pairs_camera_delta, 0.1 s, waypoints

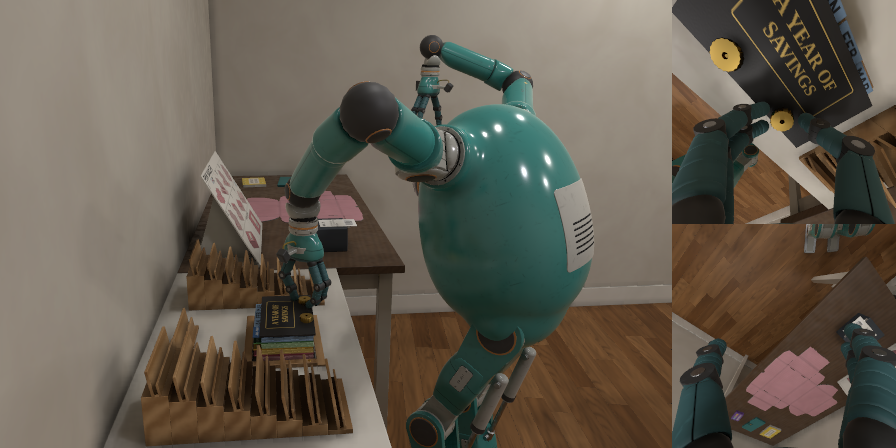R 292 -321 1843, -1 96 29, -64 21 -74, 126, tips 0 -75 146, 12 74 147, -12 74 147. L -69 157 1230, -1 96 29, -83 -17 54, 32, tips 0 25 145, 12 -24 146, -12 -25 147. Base. Camera 576, 1 -96 -28

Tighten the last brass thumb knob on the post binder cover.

R: position x=+0 y=+1 z=+0 rotation rx=-0.4 ry=+0.1 rz=-0.1 | L: position x=-1 y=+0 z=+0 rotation rx=+0.1 ry=-14.2 rz=-4.1 grip=-1 thumb thumb_x=+0 thumb_y=+0 thumb_z=+0 index index_x=+0 index_y=+0 index_z=+0 middle middle_x=+0 middle_y=+0 middle_z=+0 | base forward=+0 left=+0 turn_left=+0.0
